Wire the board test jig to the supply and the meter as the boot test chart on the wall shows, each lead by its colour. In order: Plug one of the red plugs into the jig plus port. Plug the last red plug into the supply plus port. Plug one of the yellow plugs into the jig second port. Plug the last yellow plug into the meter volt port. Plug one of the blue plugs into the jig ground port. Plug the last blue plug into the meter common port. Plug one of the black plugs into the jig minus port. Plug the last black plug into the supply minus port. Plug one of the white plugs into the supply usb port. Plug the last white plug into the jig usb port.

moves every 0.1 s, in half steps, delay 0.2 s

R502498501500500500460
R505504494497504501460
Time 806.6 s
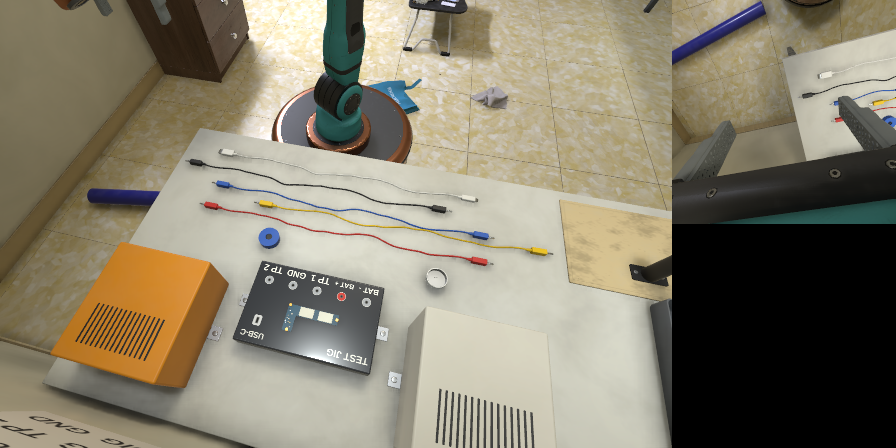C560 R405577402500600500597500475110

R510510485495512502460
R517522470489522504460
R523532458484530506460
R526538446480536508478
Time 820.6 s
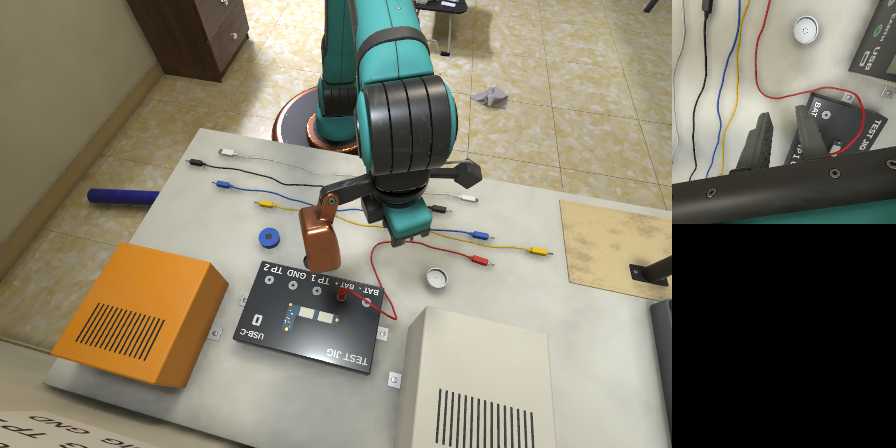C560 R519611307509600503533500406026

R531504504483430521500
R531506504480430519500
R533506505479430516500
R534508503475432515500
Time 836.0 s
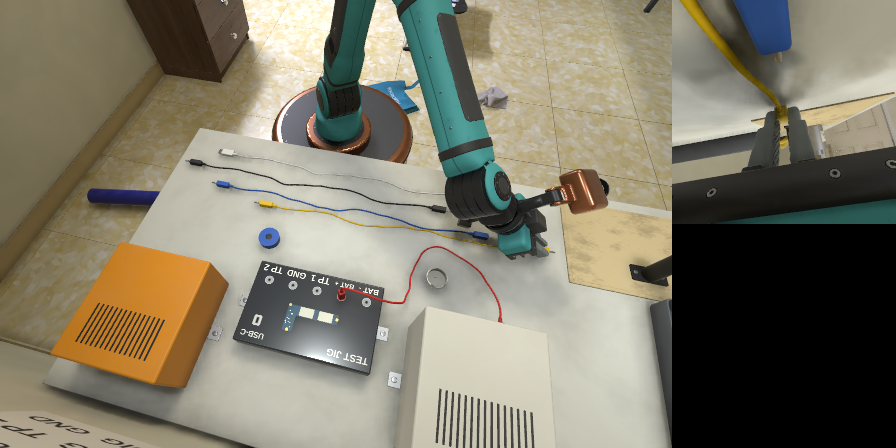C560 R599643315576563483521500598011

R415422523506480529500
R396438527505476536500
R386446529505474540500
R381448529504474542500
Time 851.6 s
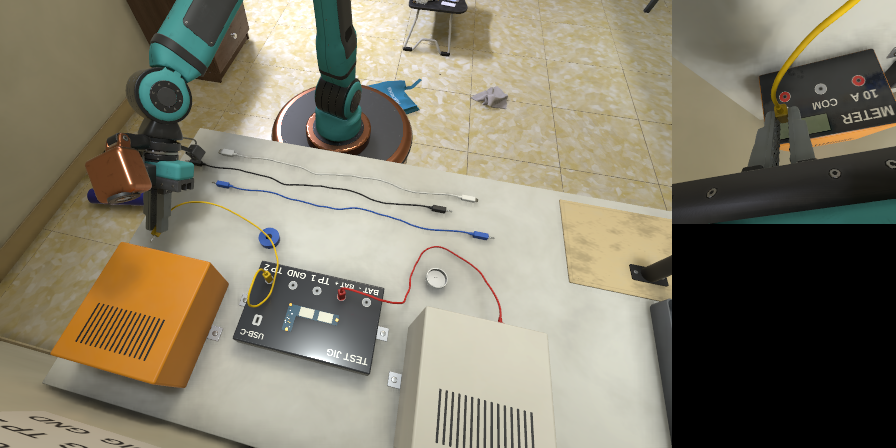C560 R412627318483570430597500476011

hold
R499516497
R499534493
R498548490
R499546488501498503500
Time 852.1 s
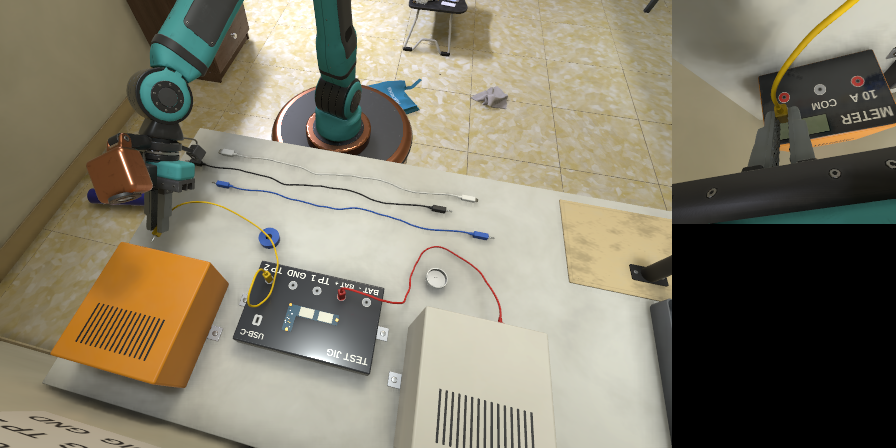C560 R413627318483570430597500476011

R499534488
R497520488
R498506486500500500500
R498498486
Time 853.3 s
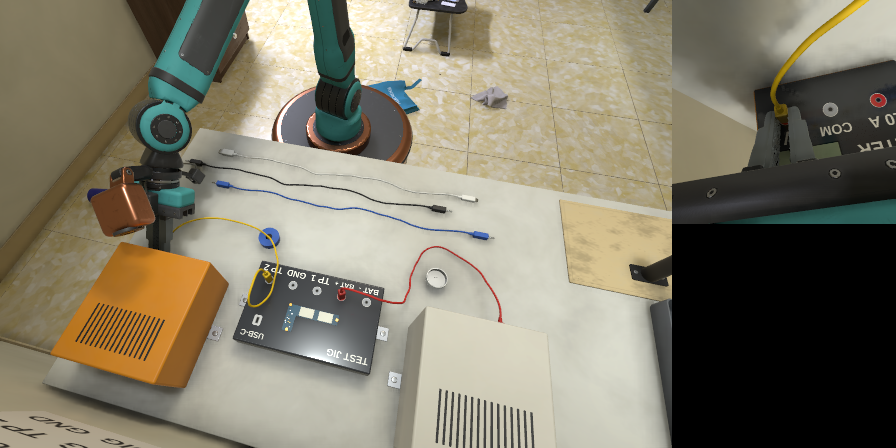C560 R411637310483571432597501477011

R502496505
hold
hold
R503496504500500500515
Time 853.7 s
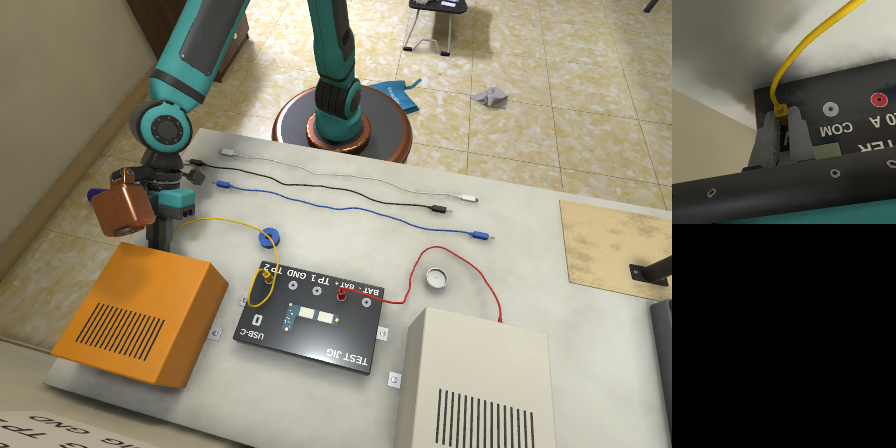C560 R411637311483570431597501477011

hold
hold
hold
R501496503
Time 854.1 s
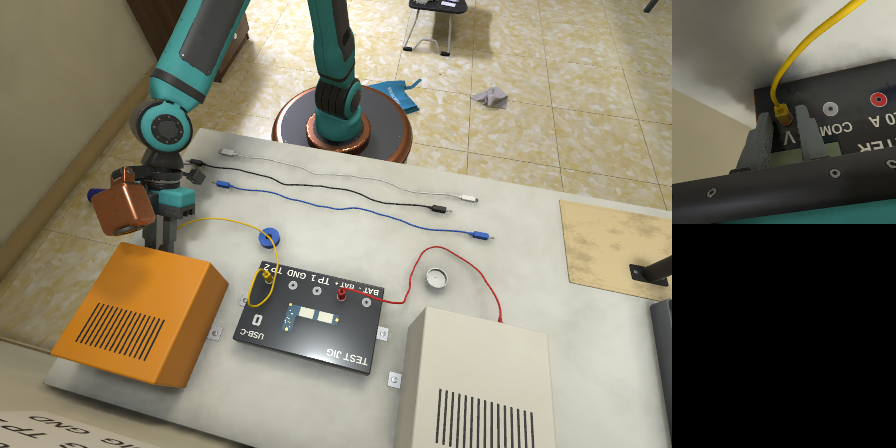C560 R411636311483570431597501477026

R503480512
R508458524
R520432536499496502500
R537418542499492502500
R571430541499482502500
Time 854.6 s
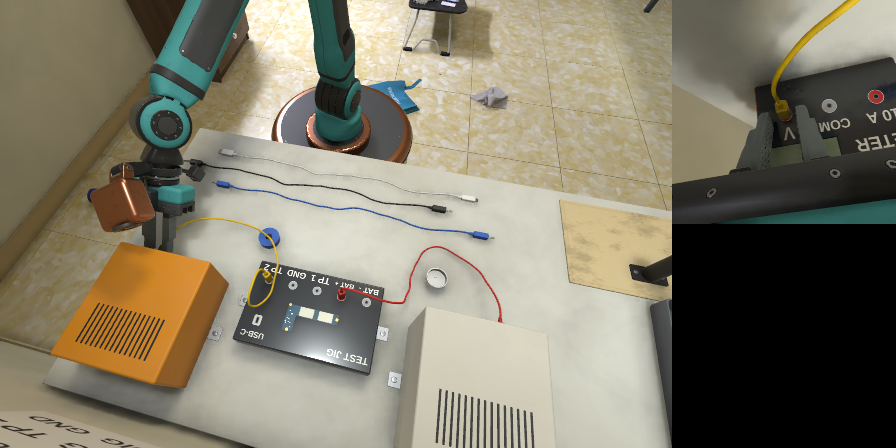C560 R411633313483570431597501477026

R604454537500472500500
R629480531498464499500
R639492529498462499500
R641500530498460499500
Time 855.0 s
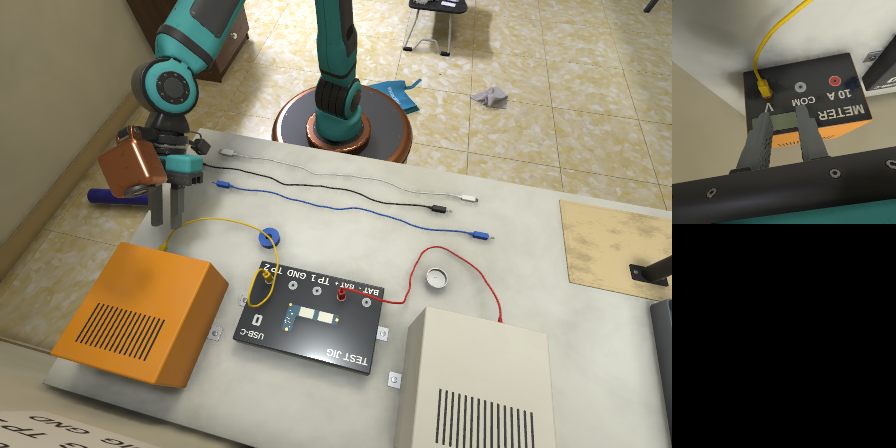C560 R424623320490570429599502488026

R644500529498460499500
R644500529496458498500
R644502529496458498500
R644500528499458497500
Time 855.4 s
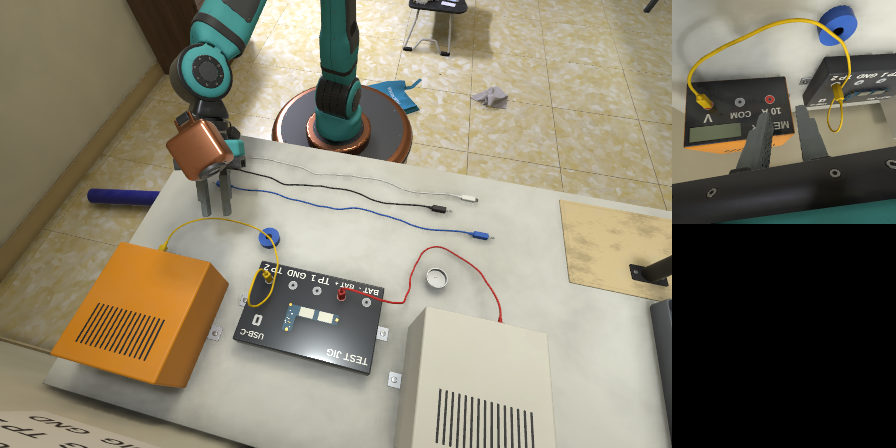C560 R447623325506569428599502510026

R645500526499458497500
R645500521499458497500
R646502520499456497500
R646502515497456496500
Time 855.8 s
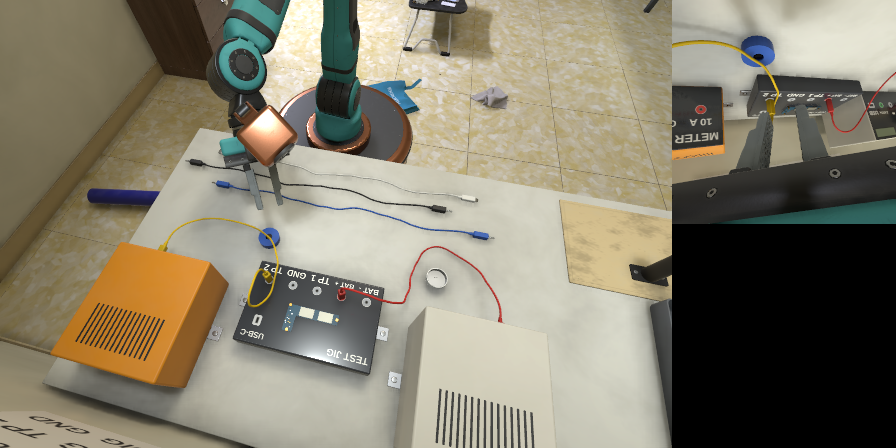C560 R468623329521568430595502530026

R646500511497456496500
R646500506497456496500
R645500503499454497500
R645500499499454497500
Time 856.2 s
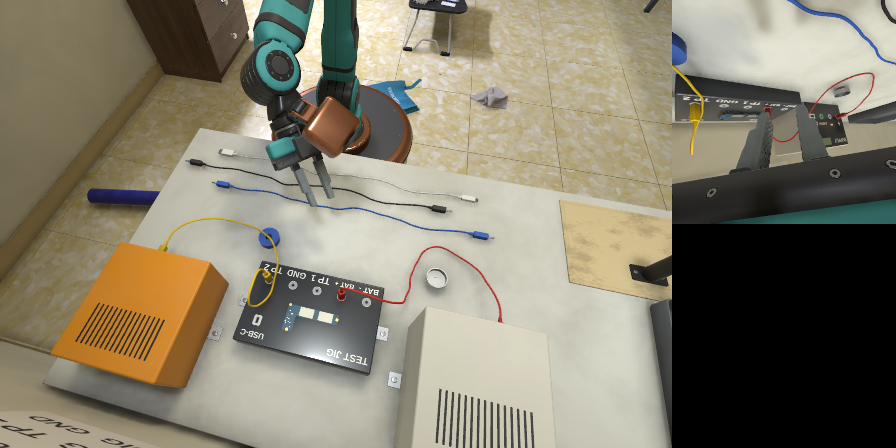C560 R495624331540567437584502555026

R644500496499454497500
R645500490500454496500
R642502487500454496500
R643502485500454496500
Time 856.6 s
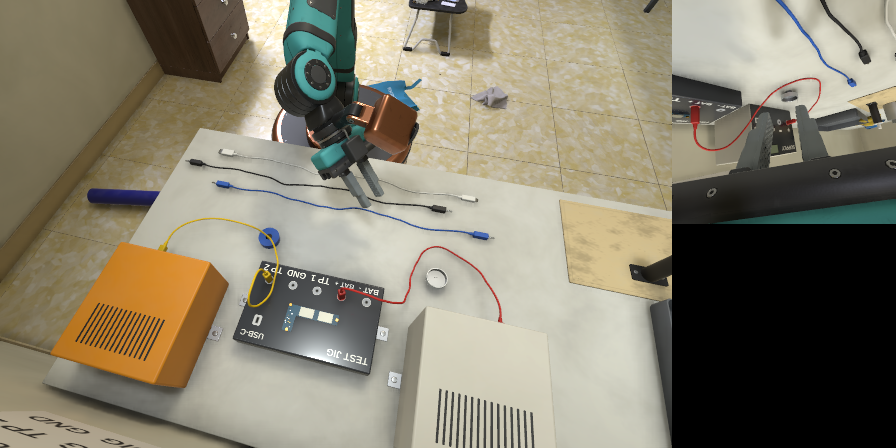C560 R519624331555567449567502575026

R641502484498454495500
R641502484498454495500
R637506484500456496500
R625524485499462497500
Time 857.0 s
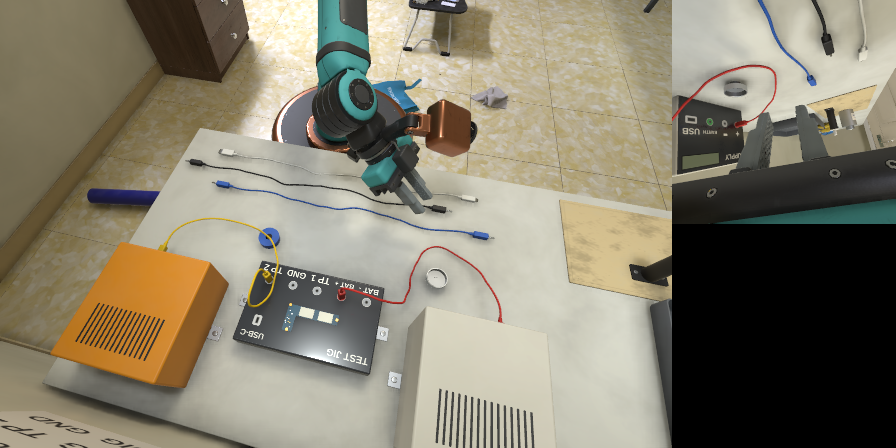C560 R543625329567565465545501589026

R609544486499470497500
R580558490499480497500
R553558492
R526540497
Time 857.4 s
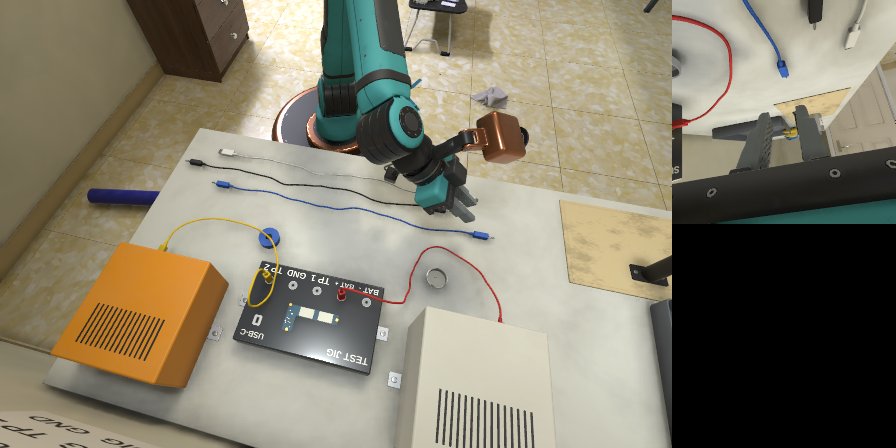C560 R561628327573565479527501596026

hold
hold
R499500502
hold
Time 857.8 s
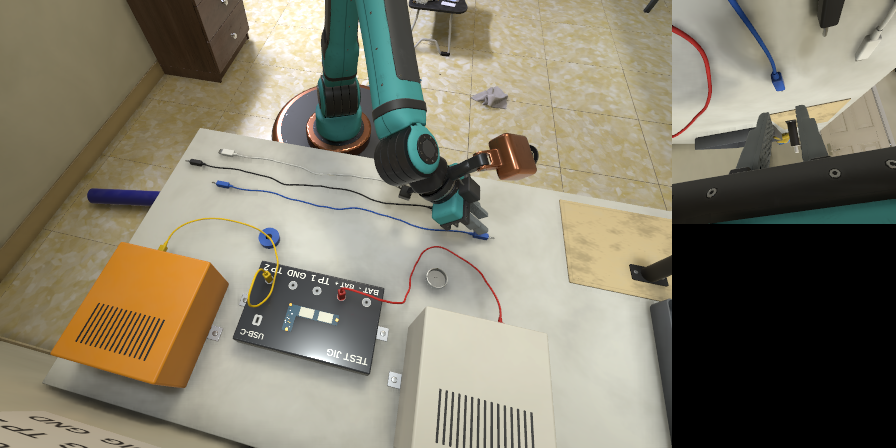C560 R568636325575564482523501597026

hold
hold
hold
R497496501
hold
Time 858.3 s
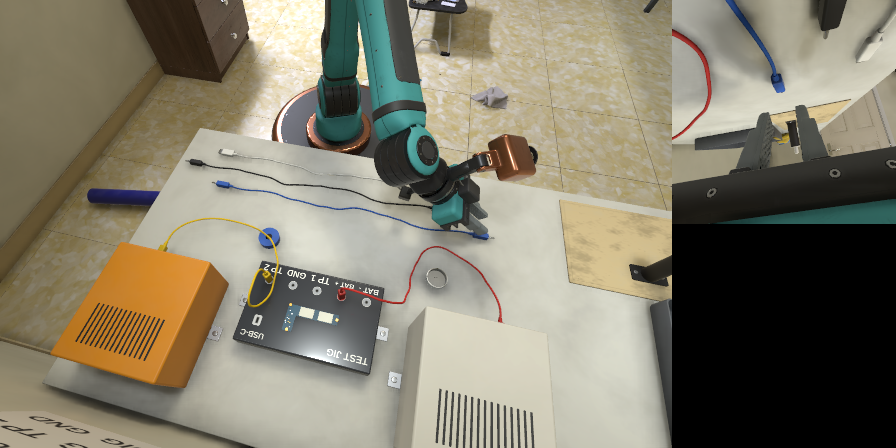C560 R568636325575564482523501597026

hold
R504514500
R512530497
R517542497500502500500
R517540497
R511532501
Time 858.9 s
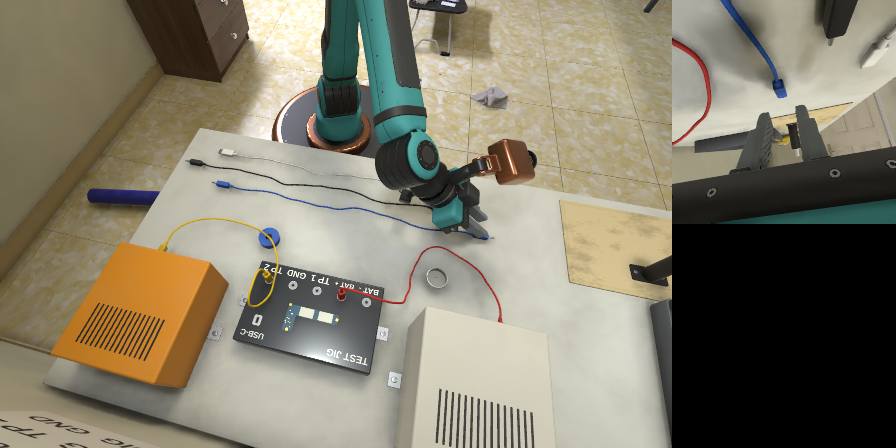C560 R569639325575564482523501597026

R504526500
R500516500
R499508502
hold
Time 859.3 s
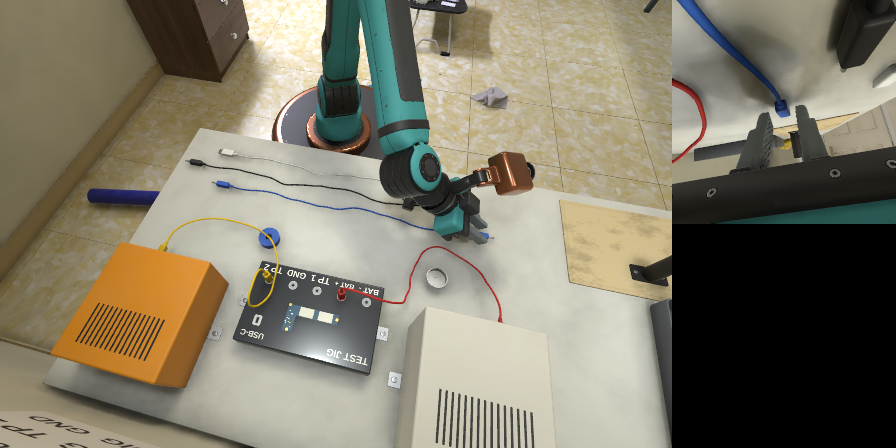C560 R571646324574564482524501597026

hold
hold
R499496502500500500474
hold
hold
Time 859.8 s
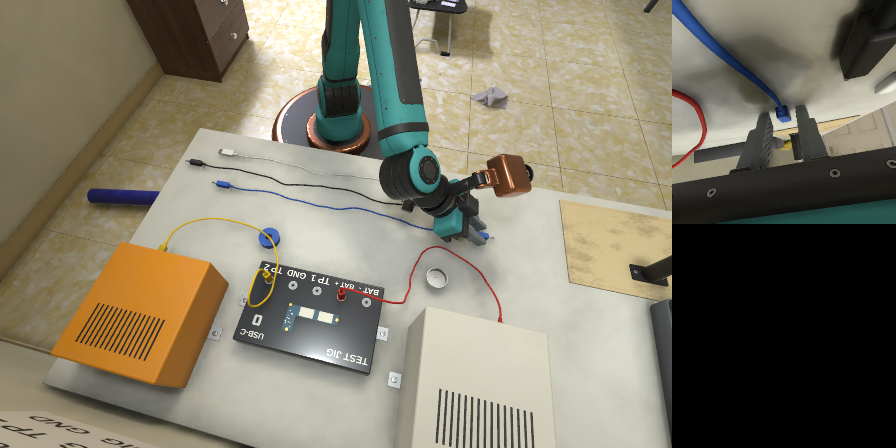C560 R571646324574564482523501597026

hold
R498492504
R498474504
R495448502502500501500
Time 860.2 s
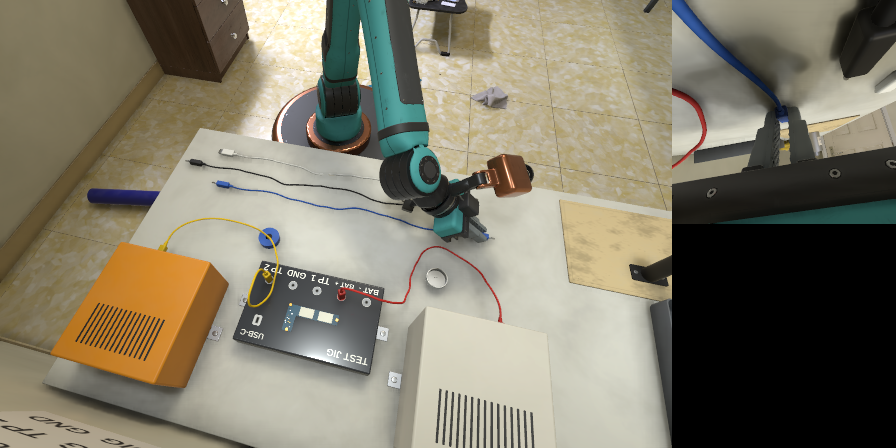C560 R571646324574564482523501597011

R482422505503494508500
R464408509504490515500
R444416515505482527500
R429432519506478534500
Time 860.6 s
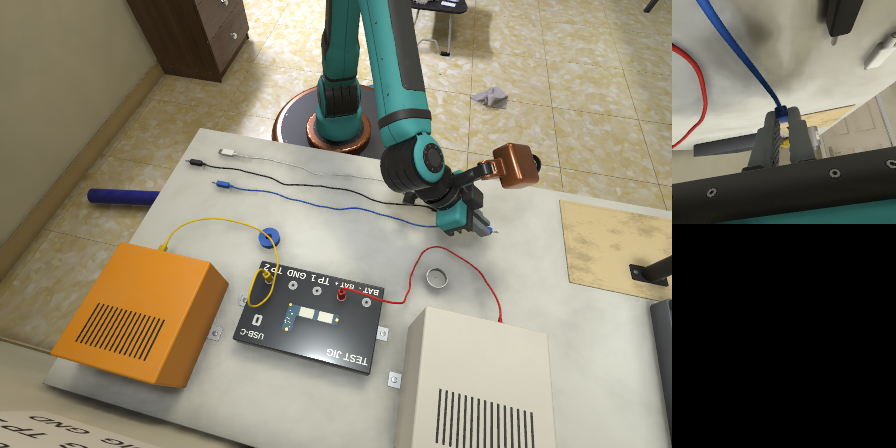C560 R569636325572567484521500598011

R420446519506474538500
R413452518505474540500
R412452517504472542500
R412452517501474543500
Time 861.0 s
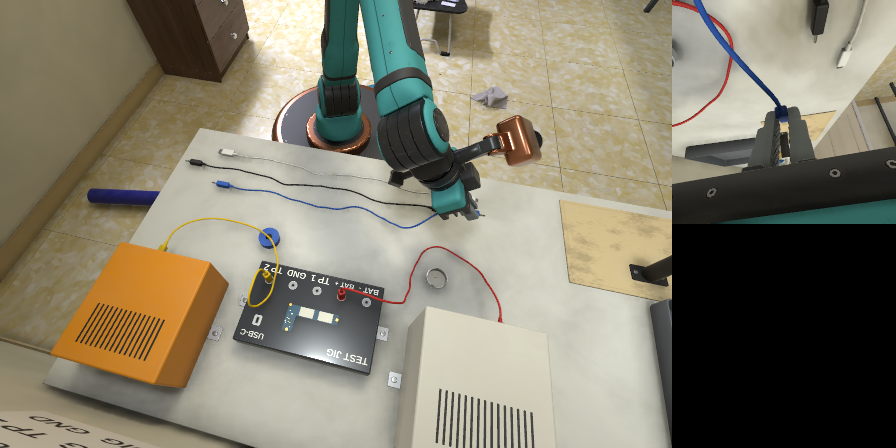C560 R559627327561579494509501600011

R413450518500472542500
R412450517498474541500
R412448517498472541500
R411450515495474542500
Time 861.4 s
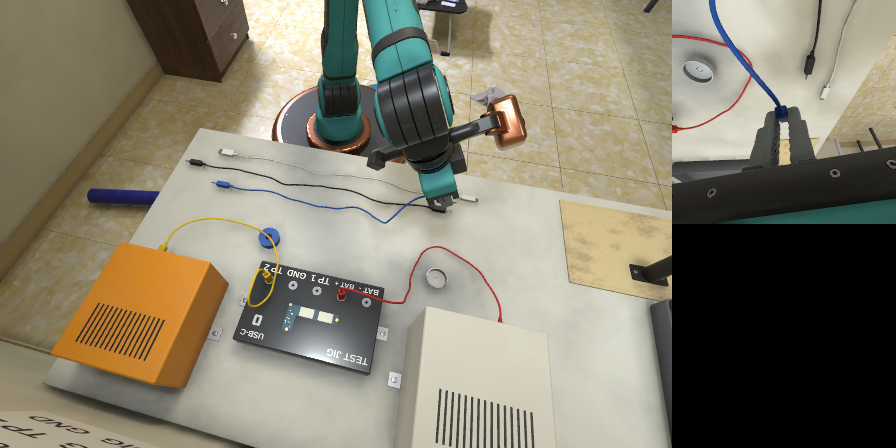C560 R544619330541591502494501600011

R412450513493472541500
R413450509492474540500
R414454503492474540500
R416458495489474541500
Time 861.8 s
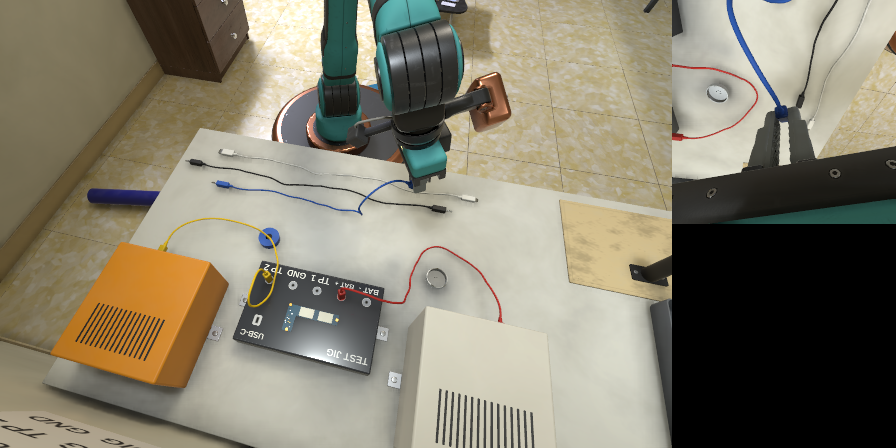C560 R529611332518598503478501598011

R417464484487472540500
R418468476485472540500
R422476464484472539500
R426484455482472538500
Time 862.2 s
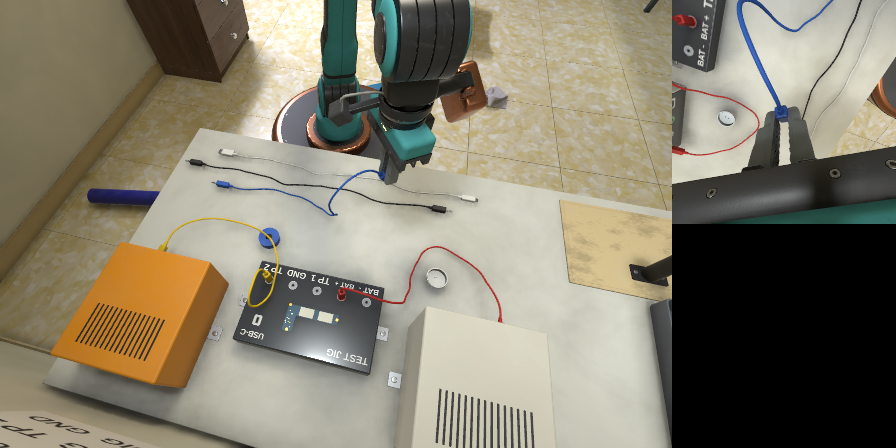C560 R515604330496600498463501593011

R428498447480472537500
R429510444478472536500
R430526442478474536500
R431538440476472535500
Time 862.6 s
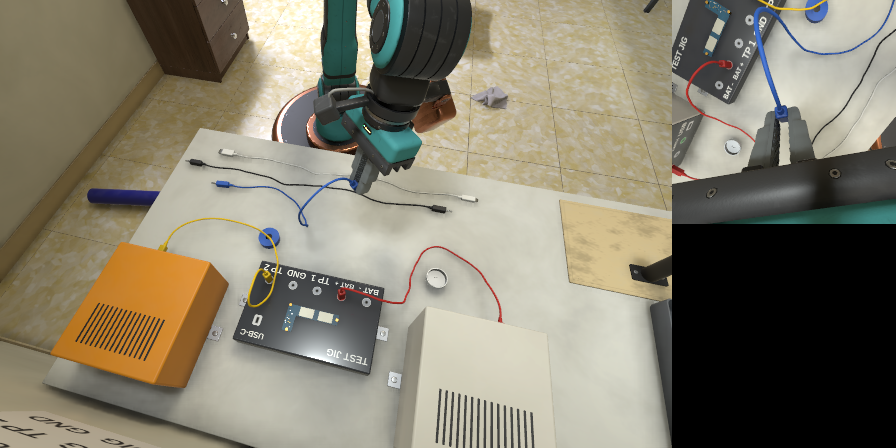C560 R501603321474595483447500585011

R431552440475472534500
R433562441474472532500
R438578445476476526500
R445590449479480521500
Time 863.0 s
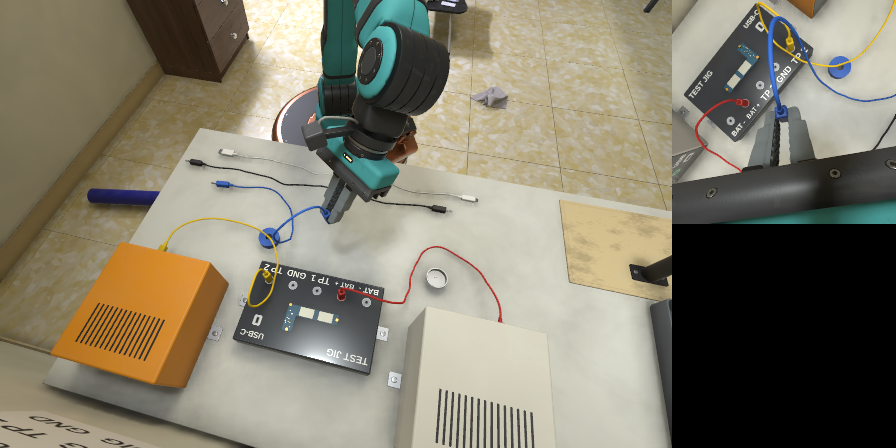C560 R490610311460585466435500576011

R457590459487486514500
R471580473492492507500
R484552488
hold
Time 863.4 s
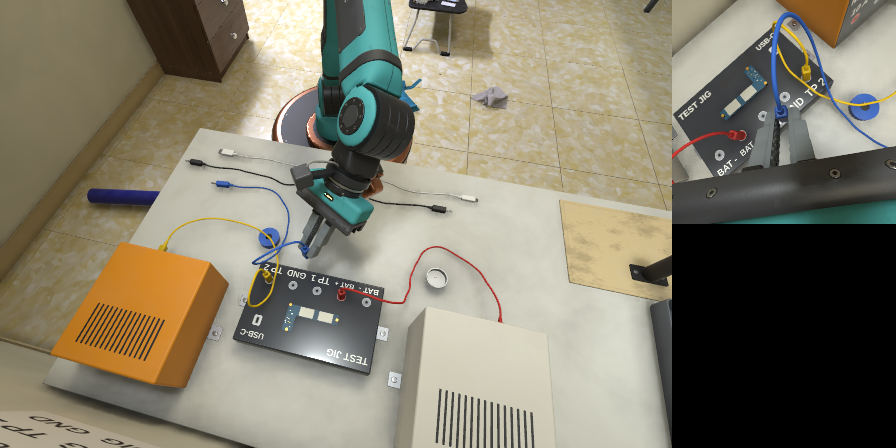C560 R482625303456577454428500570011

hold
hold
hold
hold
R488504488
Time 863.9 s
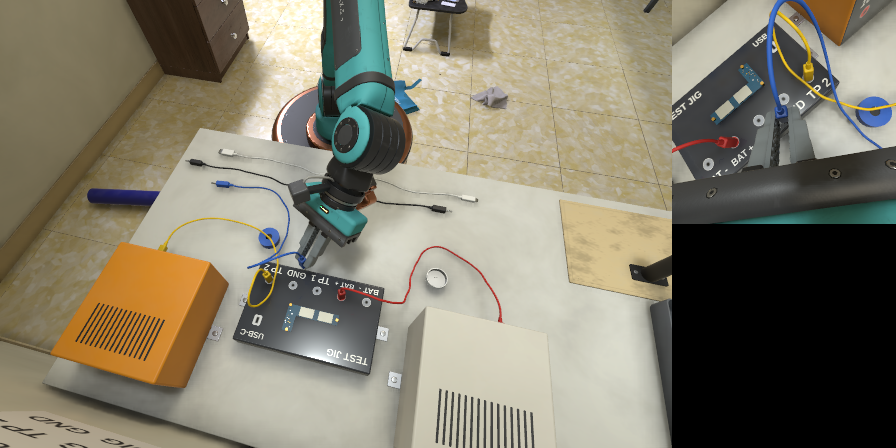C560 R481628302456577454428500569011

R476510475499500502500
R469516467
R472516471
R480512481497500501500
R489512490
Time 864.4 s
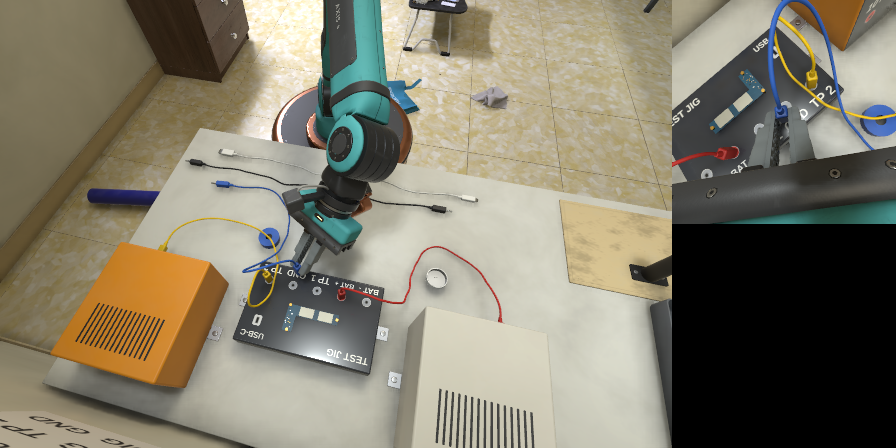C560 R478630298455577454428500569011

R495512497
R497514501
R499518502
R499520502
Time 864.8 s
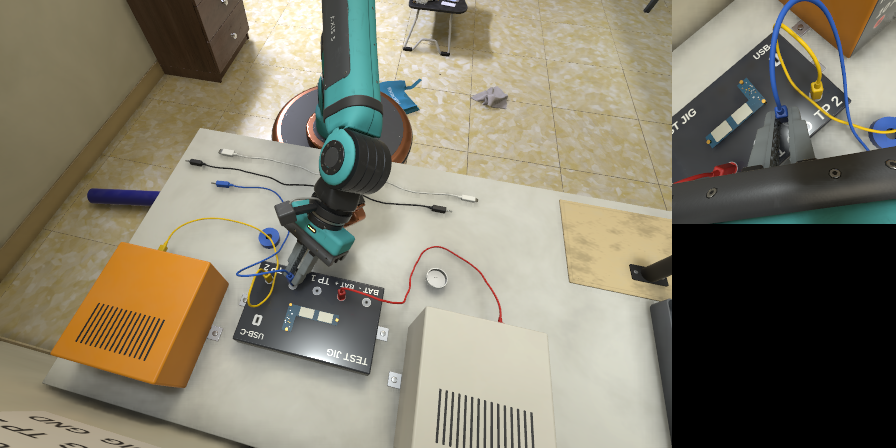C560 R476633296455576453428500569011

R501524503
R499528502
hold
hold
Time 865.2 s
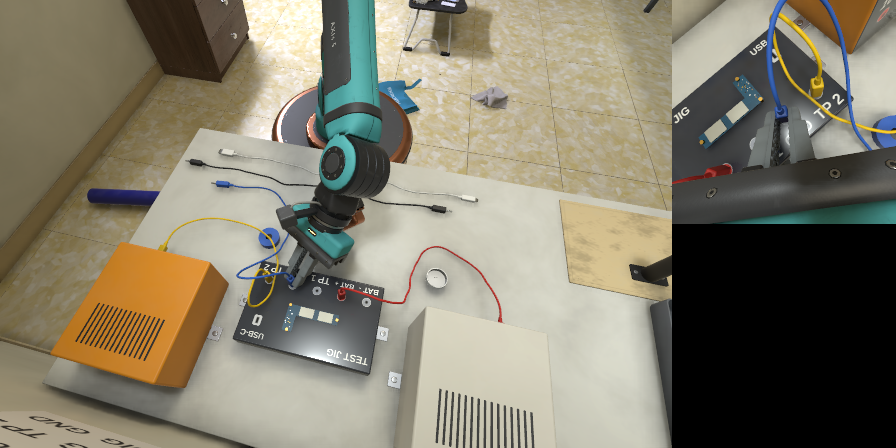C560 R476636296454575453428500569011

R499502502
R500496500
hold
hold
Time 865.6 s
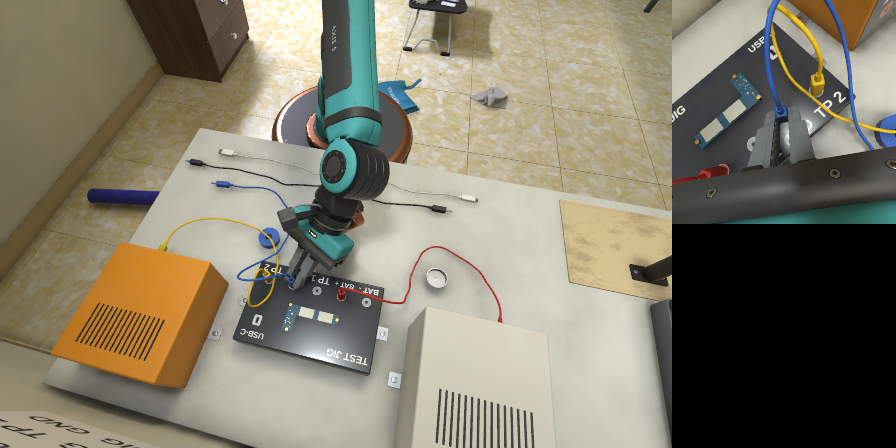C560 R476637296454575452428500569011

hold
R499494502500498500515
hold
hold
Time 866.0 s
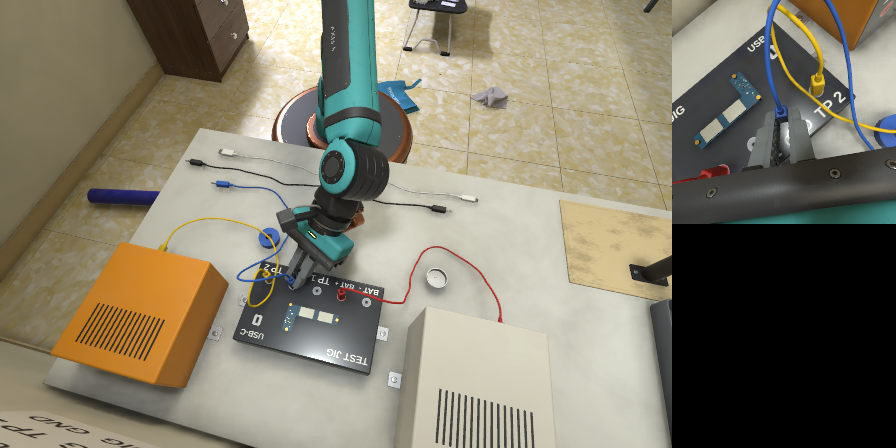C560 R476637296455576453428500569011

R501496503498500499500
R504484506
R512462512500502500500
R517426519
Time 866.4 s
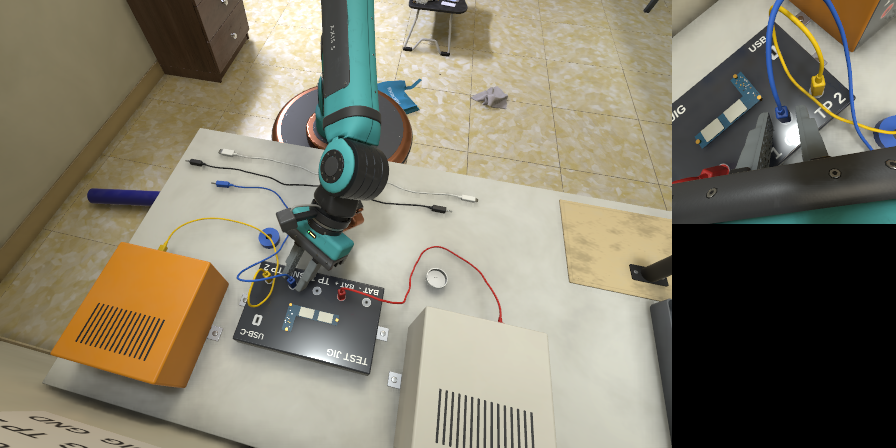C560 R476636296455576453427500569026

R518390522
R514374527502510496500
R503380535506528492500
R493410541511546487500
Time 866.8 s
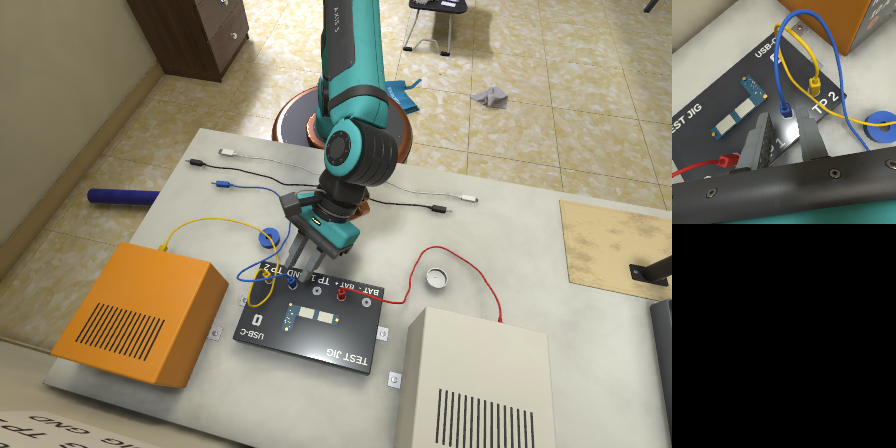C560 R478624299455576454428500570026

R484450543513560482500
R478480545512566479500
R476496546511570477500
R476500546510572476500
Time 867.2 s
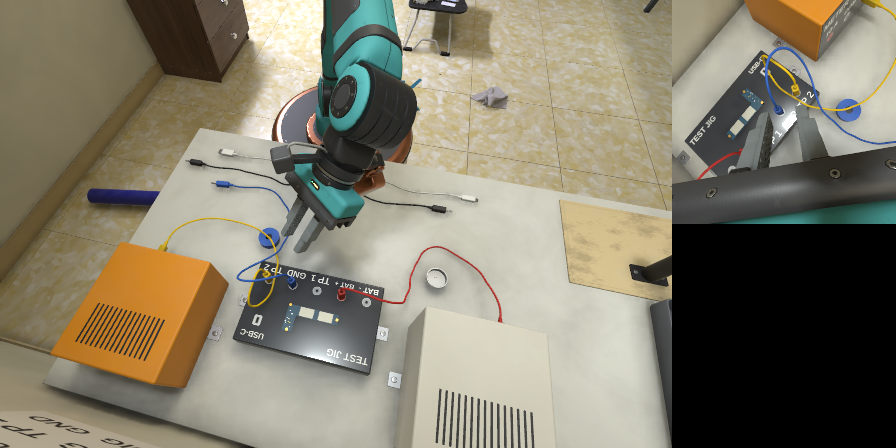C560 R477610305451582470448500586026

R476500546508572475500
R477500542505572476500
R479500543501572474500
R480498541499572475500
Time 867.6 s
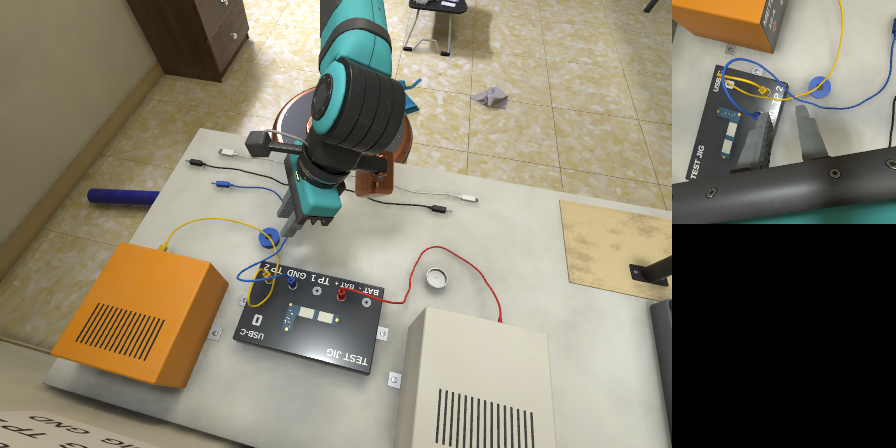C560 R474610313456590494487500599026

R481500540495572473500
R482498538493572474500
R483500536490572475500
R483500536489570477500
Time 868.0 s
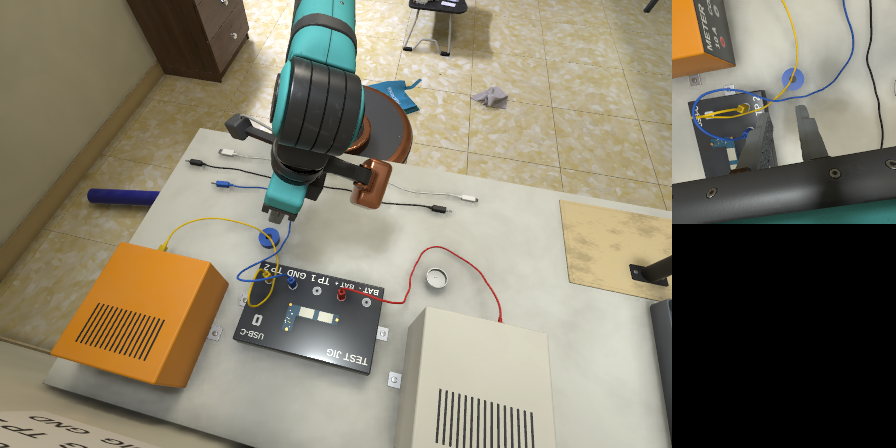C560 R471610318469595507523501597026

R481502535486570478500
R482502533483570481500
R481502531480570481500
R481504531479570483500
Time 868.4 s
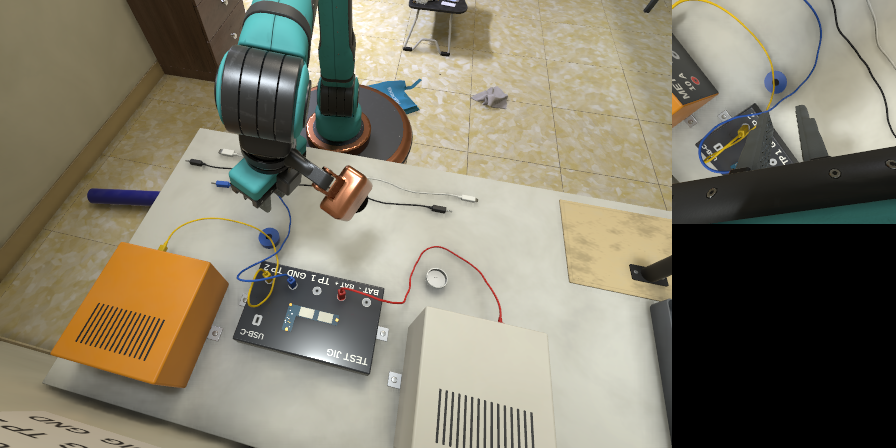C560 R467611325488599510565500576026

R480504528477570487500
R477504529477570489500
R476506526475570492500
R475508528474570494500
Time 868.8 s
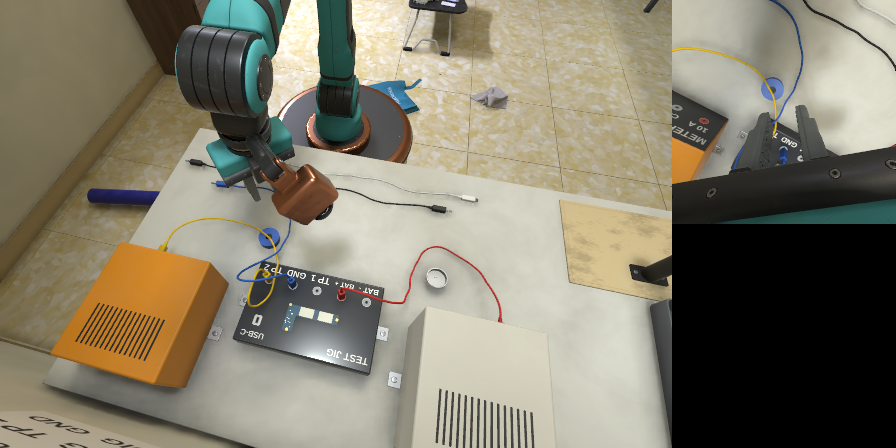C560 R464612329499600502588500548026

R475510528473570496500
R473508529473570500500
R471510528474570503500
R471510528474570507500
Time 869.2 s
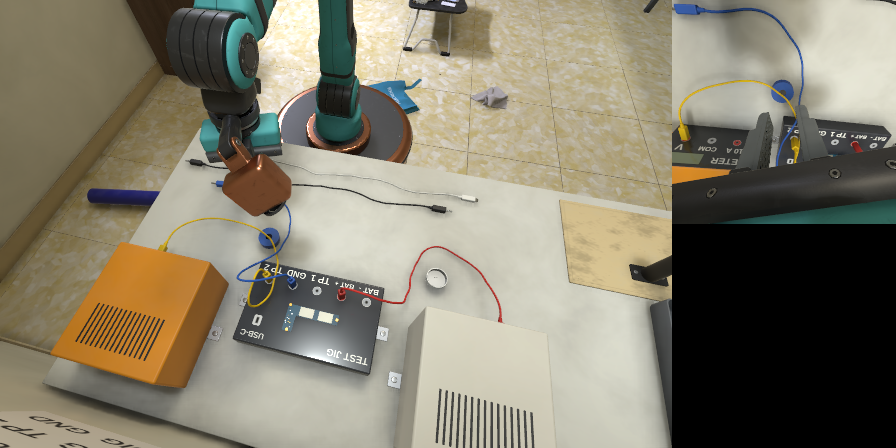C560 R460613333501599487600500508026

R471512528473570509500
R467512531474570512500
R467514531476570513500
R466516533479570516500
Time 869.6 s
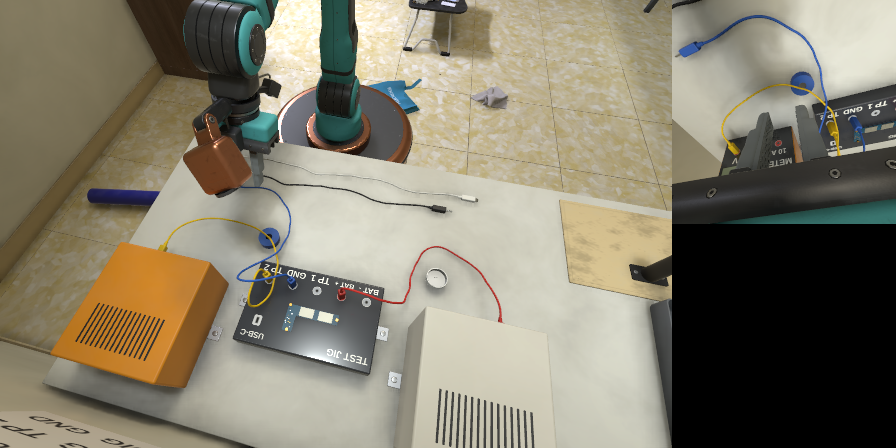C560 R455615338491596474594500467026

R468516534480570519500
R467516535483570521500
R466514537484570523500
R466516539486570524500
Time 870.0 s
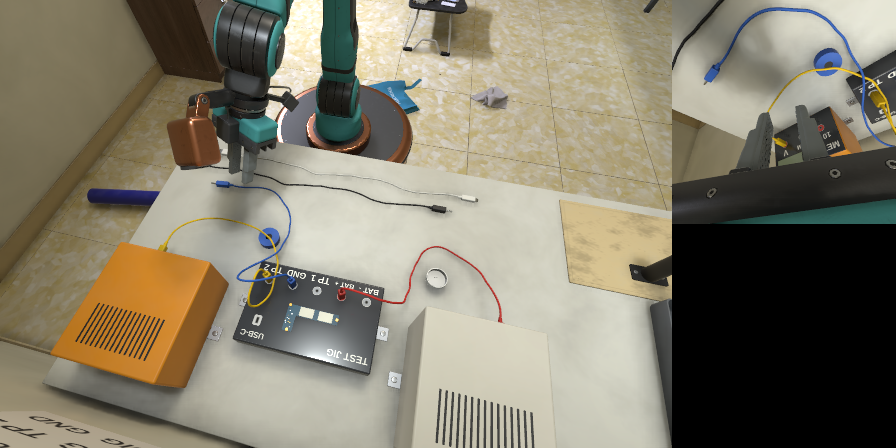C560 R449619343469590469569500428026

R466516539490570526500
R467516542491570527500
R467514542496570527500
R466524543498568528500
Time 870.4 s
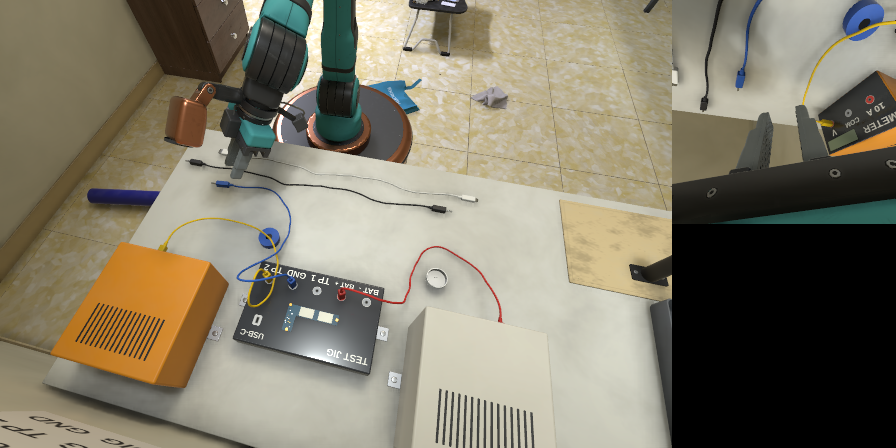C560 R443622350447582480535499406026

R461540543500566527500
R462558537503552521500
R463568526504534515500
R472560516
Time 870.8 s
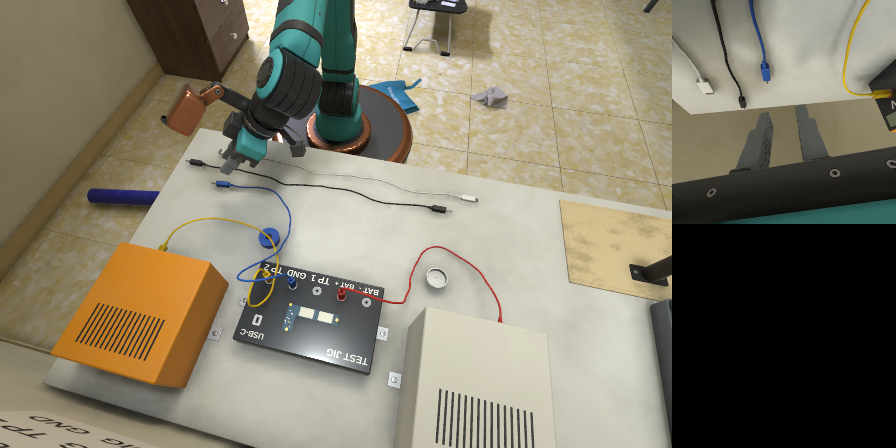C560 R437627357432573502496499400026

R484536510
R494514504502502501500
hold
hold
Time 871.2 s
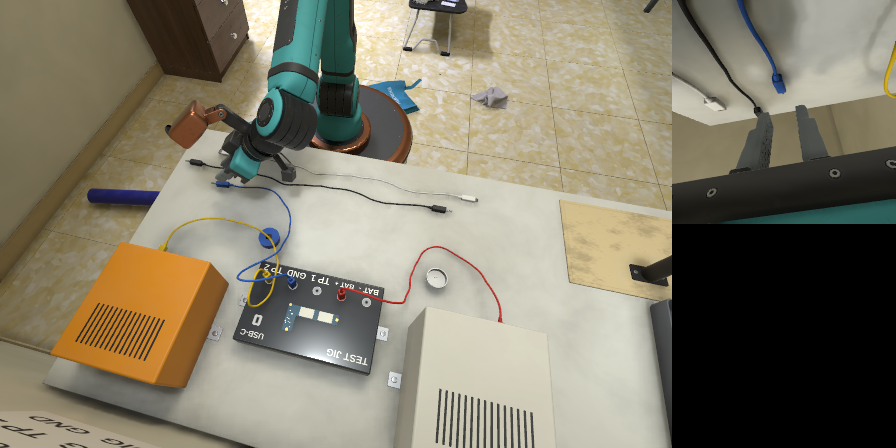C560 R433636359429570510486500401026

hold
R492514503
R484530506500498500500
R480540506
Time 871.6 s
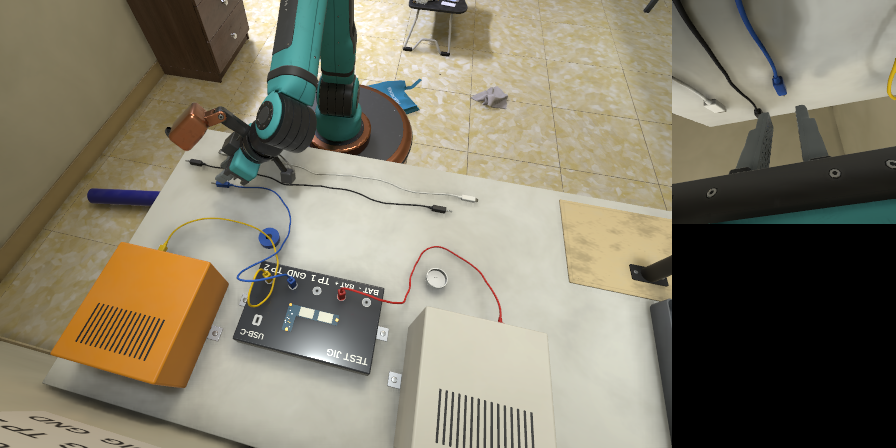C560 R432637359429570511486500401026

R482540505
R488534503
R493528501
R497518501
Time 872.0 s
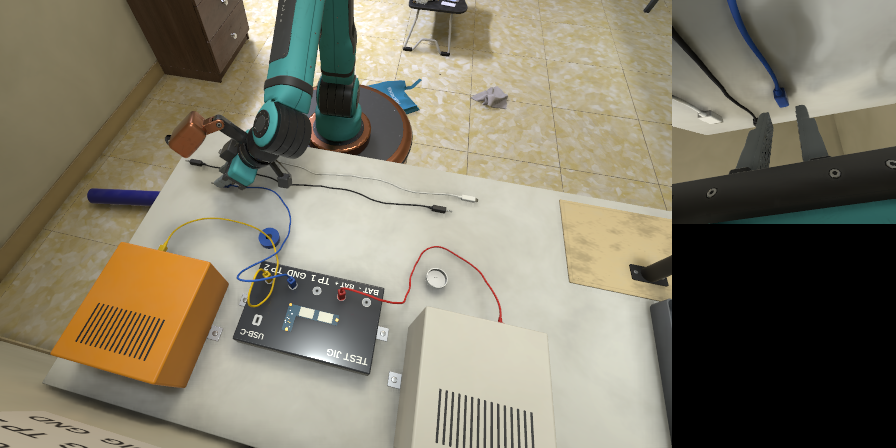C560 R429643360429570510486500401026

hold
hold
R501498503
hold
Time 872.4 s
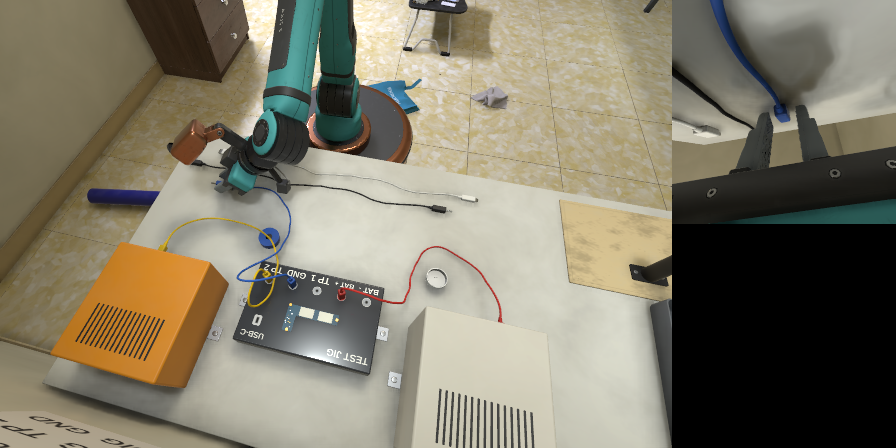C560 R429646359429570510486500401026

hold
hold
hold
R502498501
hold
hold
R501498503499500502474
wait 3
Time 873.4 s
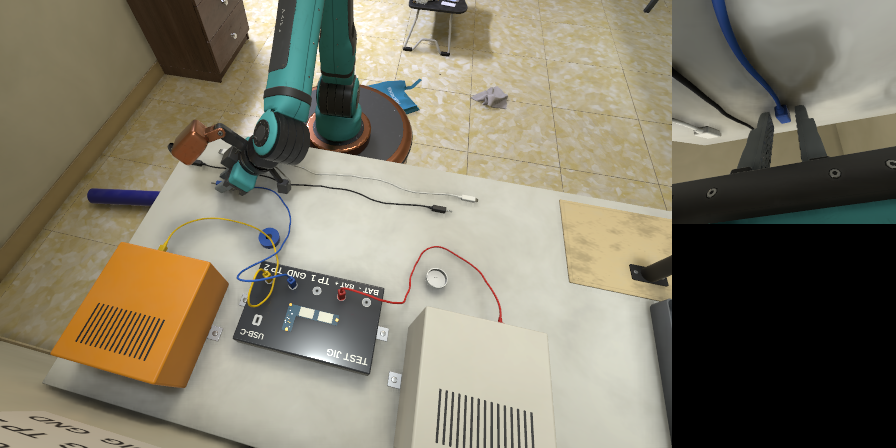C560 R429646359429570510486500401014

R502486501
R502464501
R499436497498494499500
R496410494498486499500
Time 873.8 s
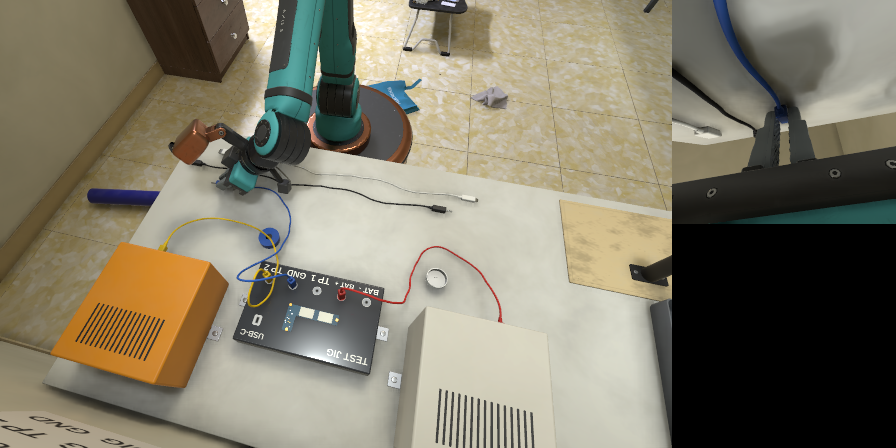C560 R429646360428569510486500401011

R494404488500474500500
R493412483500464500500
R493430479500456500500
R492438476497454501500
